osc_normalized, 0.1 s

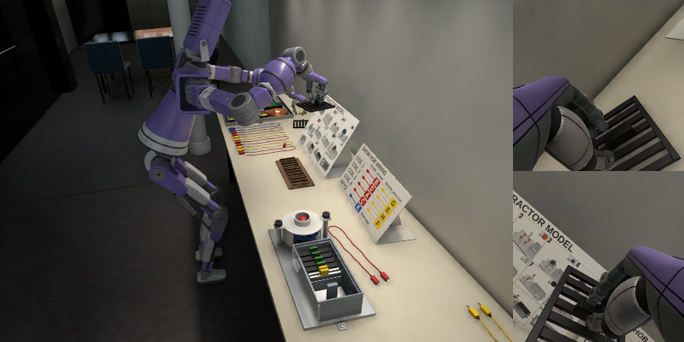R 544 -319 368, 0 0 -100, 99 15 0, 5, tips 15 36 125, 25 55 126, 6 57 125, -11 43 56. L 668 309 72, 0 0 -100, -95 31 0, 25, tips 15 -27 124, 24 -67 125, 6 -67 125, -10 -40 66. Base. Camera 41 -1719 883, 14 86 -49, 98 -20 -6

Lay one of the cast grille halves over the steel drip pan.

[0.000, 0.000, 0.000, 0.000, 0.000, 0.000, 1.00, 0.000, 0.000, 0.000, 0.000, 0.000, 0.000, 0.000, 0.000, 0.000, 0.000, 0.000, 0.000, 0.027, -0.029, -0.025, 0.000, 0.000, 0.000, 0.49, 0.000, 0.000, 0.000, 0.000, 0.000, 0.000, 0.000, 0.000, 0.000, 0.000, 0.000, 0.000, 0.000, 0.000, 0.000]
